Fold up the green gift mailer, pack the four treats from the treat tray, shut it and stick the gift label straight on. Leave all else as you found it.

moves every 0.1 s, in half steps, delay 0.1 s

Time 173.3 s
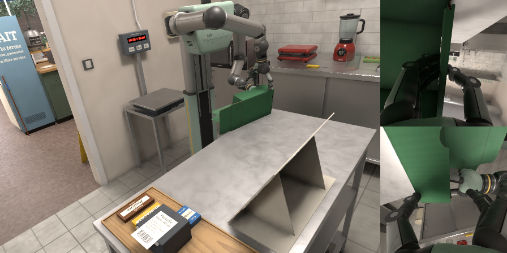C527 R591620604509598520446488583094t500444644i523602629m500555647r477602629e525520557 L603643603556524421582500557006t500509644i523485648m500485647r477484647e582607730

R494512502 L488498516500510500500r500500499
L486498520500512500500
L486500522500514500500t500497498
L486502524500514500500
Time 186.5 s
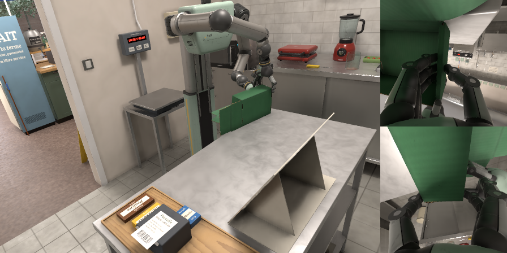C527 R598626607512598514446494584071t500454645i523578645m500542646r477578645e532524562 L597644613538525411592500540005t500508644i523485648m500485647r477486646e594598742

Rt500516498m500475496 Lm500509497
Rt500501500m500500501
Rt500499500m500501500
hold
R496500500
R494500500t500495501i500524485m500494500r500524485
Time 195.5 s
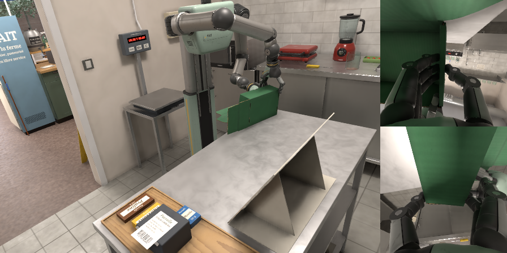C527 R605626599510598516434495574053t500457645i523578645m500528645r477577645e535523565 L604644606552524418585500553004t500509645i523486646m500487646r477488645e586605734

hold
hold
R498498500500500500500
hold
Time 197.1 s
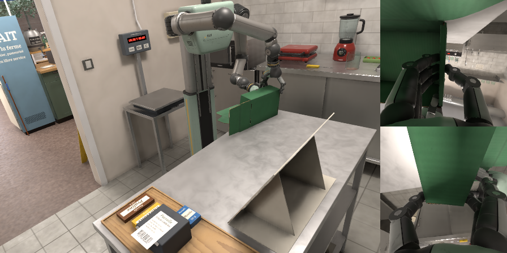C527 R606626598510598515432495574062t500453645i523582643m500533645r477582643e535523565 L605644606553524418584500554004t500509645i523487646m500487646r477488645e586605733

Rt500488499i500515490m500527499r500514491 Lt500484492
Rt500489499i500511492m500525497r500511492
Rt500489500i500505495m500512499r500508494
Rt500488500i500504496m500504501 Li500509497
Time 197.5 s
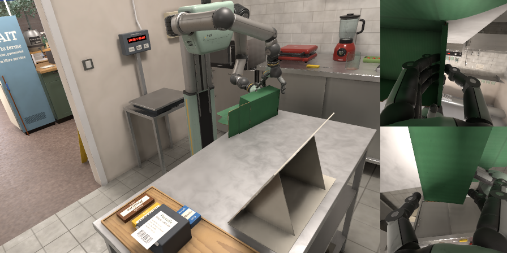C527 R606626598509598515432495574106t500440645i523599633m500563645r477600632e535523565 L605644605552524418584500554004t500509645i523487646m500487646r477487645e586605733

Rt500492501i500503497m500501502r500502498
Rt500493500m500500502
Rt500498500m500500501
Rt500501500i500501499
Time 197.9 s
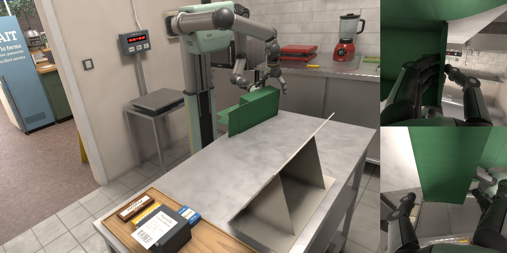C527 R606626598509598515432495574119t500430645i523602630m500566646r477602630e535523565 L605644605552524418584500554004t500509645i523487646m500487646r477487645e586605733

hold
Rt500502500
Rt500502500
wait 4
R496488502
R494472502502500500500
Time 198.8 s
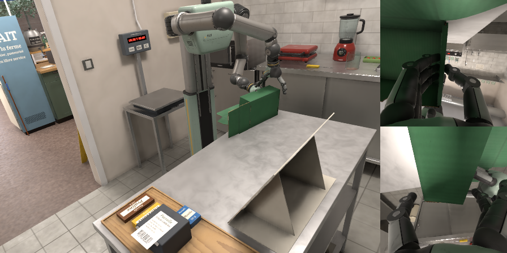C527 R606626598509598515432495574115t500433645i523602629m500566647r477602629e535522565 L605644605552524418584500554004t500509645i523487646m500487646r477487645e586605733

R490464502500498502500
R488466500500496502500
R484474496498488504500
R478484490496478506500
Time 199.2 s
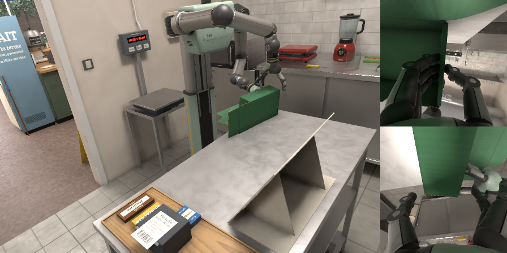C527 R604620598508598516432494573115t500433645i523602629m500566647r477602629e534519564 L605644605552524418584500554004t500509645i523487646m500487647r477487645e586605733

R476490490494470508500
R476490490494470508500
R476488488494472508500
R474490488494470508500
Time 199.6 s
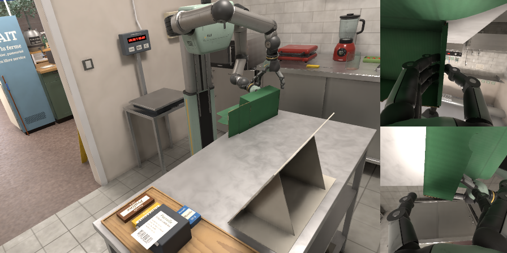C527 R600617596500599513419493558115t500433645i523602629m500566647r477602629e535514566 L605644605552524418584500554004t500509645i523487646m500487647r477487645e586605733

R474490490494470508500
R474490490494470508500
R474490488494472510500
R474490488494472508500
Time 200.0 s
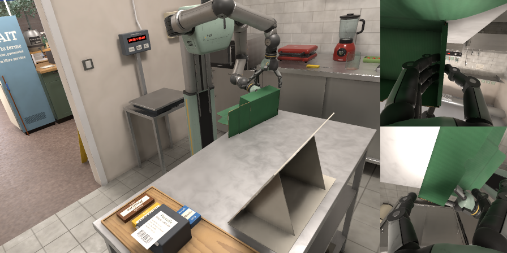C527 R595615593492599508409489539115t500433645i523602629m500566647r477602629e536509569 L605644605552524418584500554004t500509645i523487646m500487647r477487645e586605733

R480492494496480506500
R490496498
hold
hold
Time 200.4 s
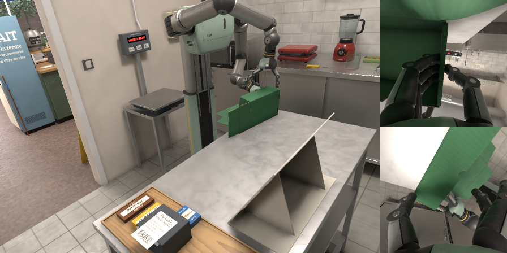C527 R591614592487599504405486526115t500433645i523602629m500566647r477602629e538506571 L605644605552524418584500554004t500509645i523487646m500487647r477487645e586605733

R494506502500498500500
R492514504 Li500508498r500505499
R492516504500496500500
R494514504
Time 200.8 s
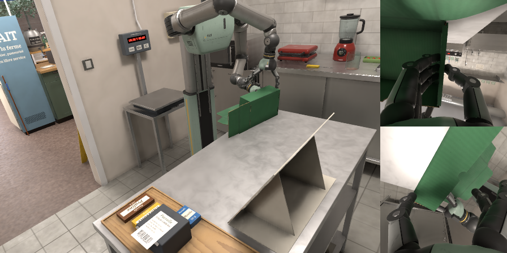C527 R591615592486599504404486525115t500433645i523602629m500566647r477602629e538507571 L605644605552524418584500554004t500509645i523487647m500487647r477487645e586605733

hold
R496502502
R496500500
hold
hold
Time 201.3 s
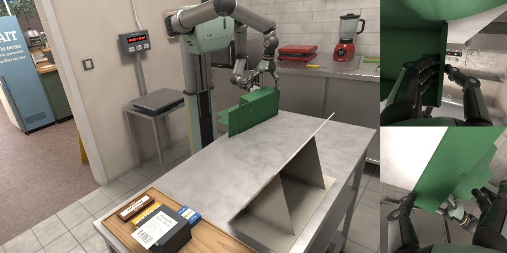C527 R590617592486599504404486524115t500433645i523602629m500566647r477602629e538508571 L605644605552524418584500554004t500509645i523487647m500487647r477487646e586605733

hold
R498500502
R498506500
R496510500
R496512502
R496512502
hold
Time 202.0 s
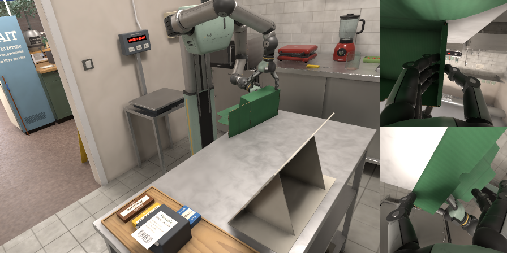C527 R590618592488599503404487524115t500433645i523602629m500566647r477602629e538509570 L605644605552524418584500554004t500509645i523487647m500487647r477487646e586605733

R496508500500498504500
R496508502
hold
hold
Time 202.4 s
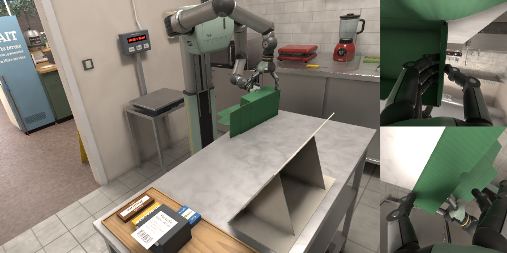C527 R590618592489599503403489524116t500433645i523602629m500566647r477602629e537509570 L605644605552524418584500554004t500509645i523487647m500487647r477487646e586606733

Li500508497r500506498
L498500500504500500500t500486493i500507497m500506498r500504498
R496510500 L498500500510500504500t500488494m500505498
L500502500516500510500t500489495i500506498m500504499r500503499
L500506500520500514500t500490495i500506498r500502499
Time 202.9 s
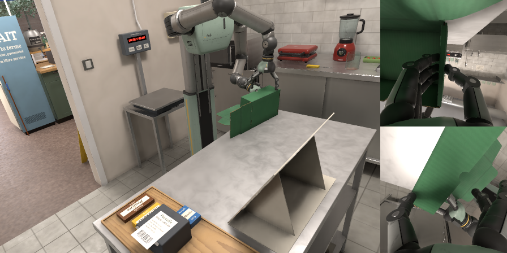C527 R590618592489599503403489524116t500433645i523602629m500566647r477602629e537509570 L605644605552527419584500554004t500509645i523486647m500487647r477487646e586606733

L500508500524500516500t500491496i500506498m500504499
R498512500 L500510498530498518500i500506498m500504499r500502499
L502512498532498518500t500492497
L502514496530500520500
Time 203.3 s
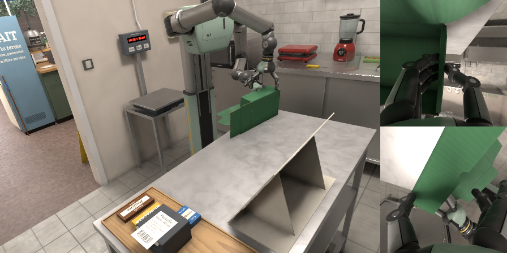C527 R590618592490599503403489524115t500433645i523602629m500566647r477602629e537509570 L605645605548549427583500555005t500508644i523485648m500486647r477487645e585607731

L502514496530500520500t500493497r500502500
L502514496530498518500i500506498r500501500
L502512496528498516500m500504499
L502512498524500516500
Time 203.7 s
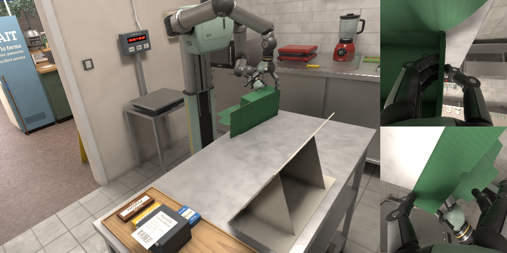C527 R590619592490599503403490524115t500433645i523602629m500566647r477602629e537509570 L605647604541569440583500556005t500508644i523485648m500486647r477486646e584610723

L500510498516500512500
hold
hold
hold
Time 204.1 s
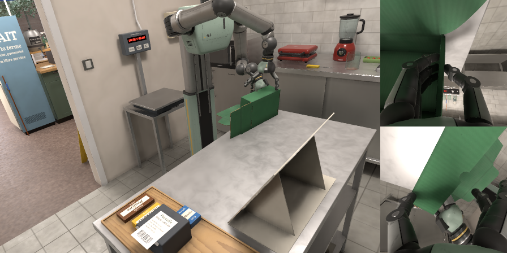C527 R590619592490599503403490524115t500433645i523602629m500566647r477602629e537509570 L605647604536576446583501556005t500508644i523485648m500486647r477486646e584611720

L500508500t500494498
L502508498m500503499
L506508494t500495498i500506498
L508508492
Rt500501501 L508508490i500505498r500501500
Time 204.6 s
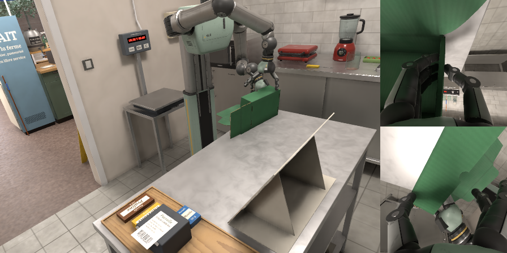C527 R590619592490599503403490524117t500432644i523602629m500566647r477602629e537509570 L606648604536576446583501556005t500508644i523485647m500486647r477486646e584611719

Rt500502501 L508506490
R496512504 L508504492
Rt500504502
Rt500505502 L504502494
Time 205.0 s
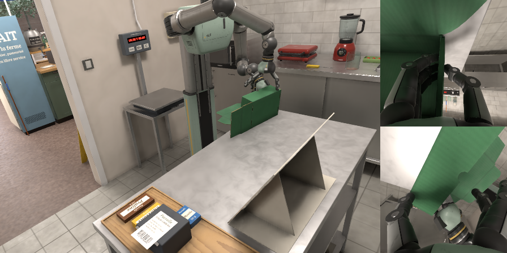C527 R591619592490599502404490524119t500429644i523602629m500566647r477602629e537509570 L607648603536577446583501556005t500508644i523485647m500486647r477486646e584612718

Rt500506502 L504502494
Rt500507502
R496512504t500508502
Rt500509502
hold
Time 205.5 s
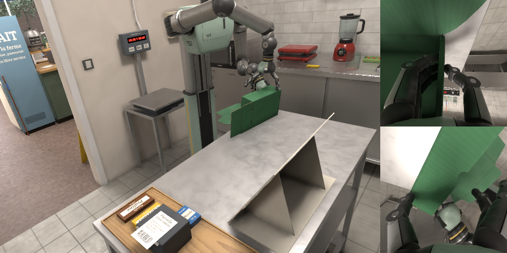C527 R591619592490600502404490525118t500430644i523602629m500566647r477602629e537509570 L607649603536577447583501556005t500508644i523485647m500486647r477486646e584612718

R500502502t500509502 L504502496500500498500
R508492500
R522496494
R528506494
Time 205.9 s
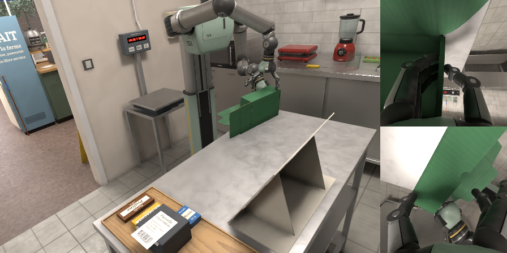C527 R592618592489599503404489524112t500436645i523602629m500566647r477602629e538509571 L607649602536577447583500556005t500508644i523485647m500486647r477486646e584612718

R518518500t500501501
R508530504t500497500
R500542506t500496500 Lr500499500
R496550506t500497500
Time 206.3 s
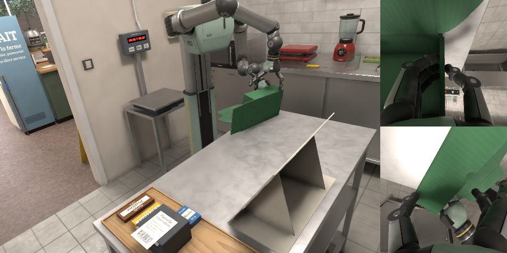C527 R598619591491600502403491524113t500435645i523602629m500566647r477602629e541511573 L608648602536576446583500556007t500510645i523485647m500486647r477487646e585612718

R490544506
R488536506t500508503
Rt500512505
Rt500515506
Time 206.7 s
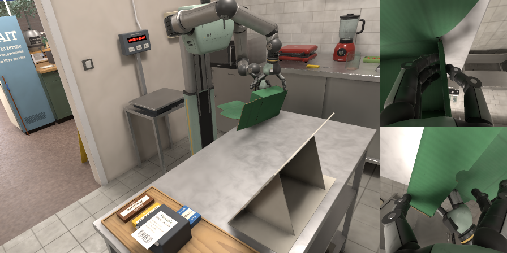C527 R599622591495600501403494525125t500423641i523602629m500566647r477602629e541512572 L608648602536576446583500556008t500512646i523484647m500486647r477485646e585612718

R482528506t500518507
R476522506t500521508
R472516508t500524508
R470514508t500525508
